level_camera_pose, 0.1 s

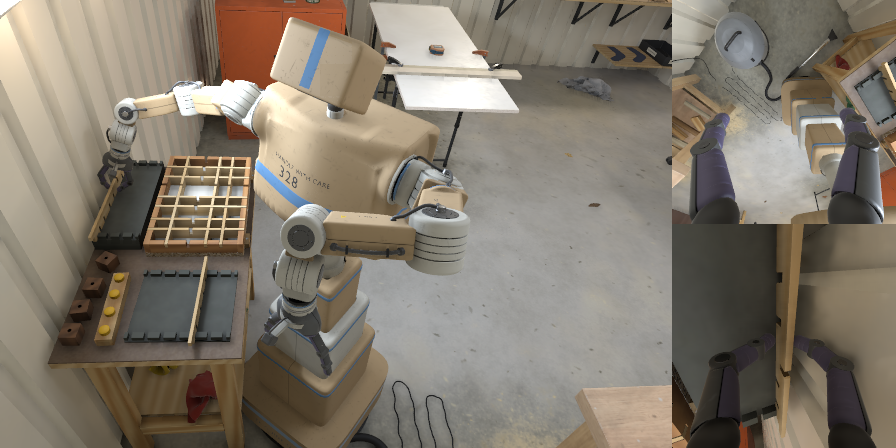R -680 1054 1209, -35 94 -3, -93 -35 -7, 20, tips 0 -19 146, 0 18 146. L -11 801 472, 0 100 0, -81 0 58, 126, tips 0 75 146, 0 -74 147. Base. Camera 1137, 6 69 72, 100 -8 0
R330764552465594497407465493020t500500500i500500500 L497700368500600500419500558126t500500500i500500500 B500500500

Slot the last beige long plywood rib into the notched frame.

R331764552476597499403476493020i500500501
